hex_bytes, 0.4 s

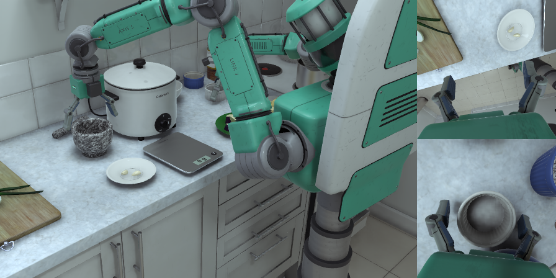R 37 839 1921, -34 94 4, 11 0 99, 116. L -298 627 1231, 0 100 0, 78 0 63, 116. Base. Camera 860, 1 48 88, 100 -2 0

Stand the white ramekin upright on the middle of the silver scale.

8037FF8018007F88015FF800800800800800800000800800800
